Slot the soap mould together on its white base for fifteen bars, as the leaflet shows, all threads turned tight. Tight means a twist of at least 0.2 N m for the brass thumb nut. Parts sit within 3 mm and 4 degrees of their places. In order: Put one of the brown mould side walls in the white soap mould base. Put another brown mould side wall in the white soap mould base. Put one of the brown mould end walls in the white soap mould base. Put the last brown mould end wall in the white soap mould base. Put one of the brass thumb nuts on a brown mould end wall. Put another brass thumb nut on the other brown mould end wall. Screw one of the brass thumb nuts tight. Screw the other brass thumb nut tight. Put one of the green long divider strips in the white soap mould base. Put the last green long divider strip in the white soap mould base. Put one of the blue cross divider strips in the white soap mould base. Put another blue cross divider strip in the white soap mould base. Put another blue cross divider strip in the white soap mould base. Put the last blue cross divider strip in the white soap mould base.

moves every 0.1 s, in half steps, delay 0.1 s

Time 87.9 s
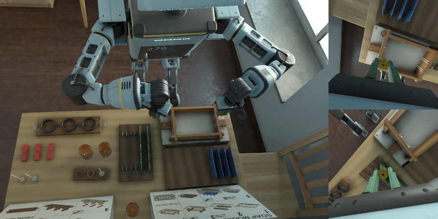C562 R517746364498600498590501457026e440701369 L597746373501600501402501482026e655702419

B499519503
B500516502
B500513502
B500510501
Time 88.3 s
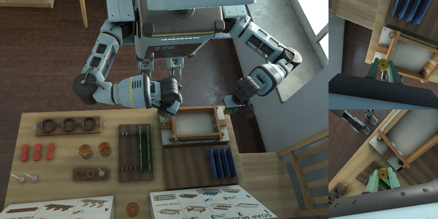C562 R525746365498600498591501458026e449701370 L605746375501600501402501481026e663702422

B500507501
hold
hold
hold
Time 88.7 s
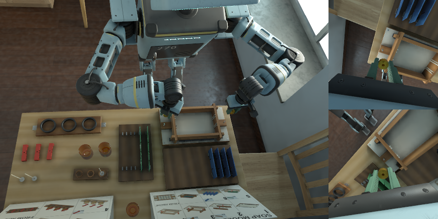C562 R528746366498600498591501458026e453701370 L608746376501600501402501481026e667702423

hold
hold
hold
hold
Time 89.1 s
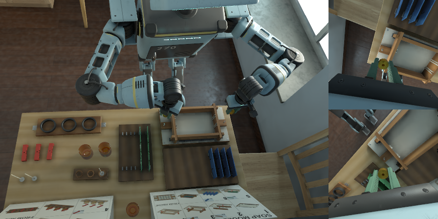C562 R527746366499600498591501458026e452701370 L607746375501600501402501481026e667702423

hold
R501524501 L501524501
R503550500 L503550500
R506574500501500499500 L506574500
R507584498 L506584497500502500500
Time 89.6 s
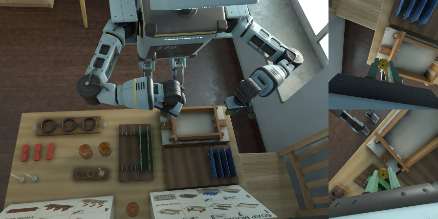C562 R528751366498600498591501458026e453704370 L608751376501600501402501481026e667705424

R506578500 L504578498
R504556501 L503556500
R501528501500502500500 L503528500
L501508501
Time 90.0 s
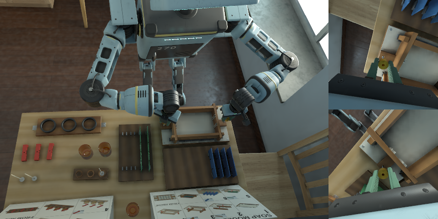C562 R529767366499600499591501458026e453713372 L609767375501600501402501482026e666712425

R500500500
hold
L500500500
R500504500501498499500 L500502500501500501500
